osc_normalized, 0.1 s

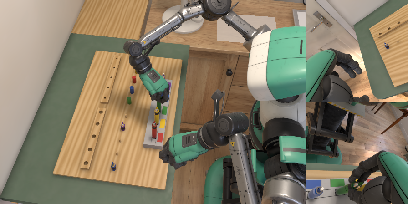R 487 -76 117, 0 -1 -100, -85 52 -1, 8, tips 15 35 124, 24 58 126, 6 58 125, -10 42 56, -22 42 51. L 381 249 279, 0 -1 -100, -99 -15 1, 42, tips 15 -18 124, 23 -75 125, 6 -75 125, -10 -40 66, -21 -39 59. Base. Camera 387 698 1121, 9 -59 -80, -99 -15 0

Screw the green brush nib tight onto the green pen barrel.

[0.001, -0.003, -0.003, -0.001, -0.001, -0.313, 1.00, 0.000, 0.000, 0.000, 0.000, 0.000, 0.000, 0.000, 0.000, 0.000, 0.000, 0.000, 0.000, 0.000, 0.000, 0.000, 0.000, 0.000, 0.000, 0.000, 0.000, 0.000, 0.13, 0.000, 0.000, 0.000, 0.000, 0.000, 0.000, 0.000, 0.000, 0.000, 0.000, 0.000, 0.000, 0.000, 0.000, 0.000, 0.000, 0.000, 0.000]
